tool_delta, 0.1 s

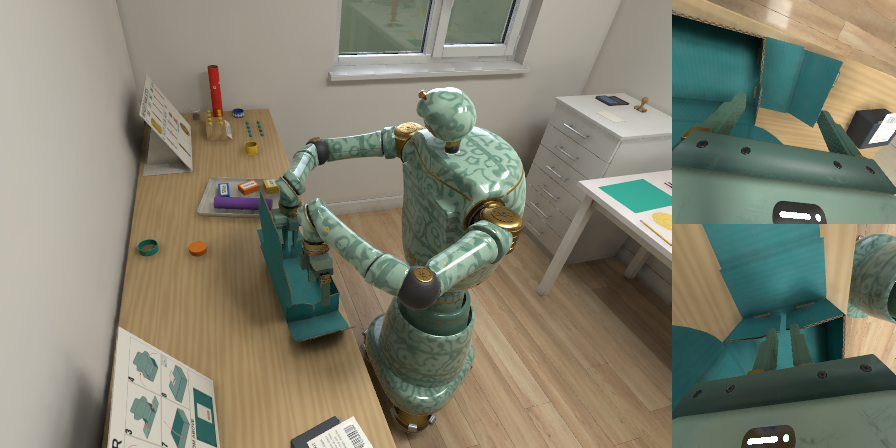R -90 892 1024, -1 100 -1, 94 1 33, 19. L 6 823 762, 7 98 -19, 34 -20 -92, 99. Base. Camera 972, 4 62 78, 100 -6 0

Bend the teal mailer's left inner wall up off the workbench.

R501500506500500500501 L499529494531501500507 B500500500
